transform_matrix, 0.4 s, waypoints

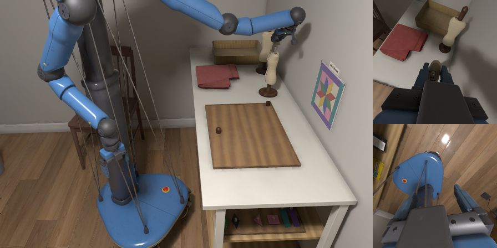R 92 -216 772, 0 0 -100, -27 -96 0, 94. L 505 684 1132, -45 54 -71, 77 64 0, 32. Base. Camera 839 -885 1683, -41 70 -58, 88 48 -3
right matrix: 0.964 -0.268 -0.001 0.092 -0.268 -0.964 0.001 -0.216 -0.001 0.000 -1.000 0.772; gripper: 0.094
left matrix: -0.453 0.767 -0.453 0.505 0.541 0.641 0.544 0.684 0.708 0.001 -0.706 1.132; gripper: 0.032
base: 0.000 0.000 0.000

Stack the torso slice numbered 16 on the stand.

right matrix: 0.968 -0.252 -0.001 0.092 -0.252 -0.968 0.001 -0.216 -0.001 -0.001 -1.000 0.772
left matrix: -0.456 0.764 -0.456 0.505 0.540 0.645 0.541 0.684 0.708 0.001 -0.707 1.112; gripper: 0.030
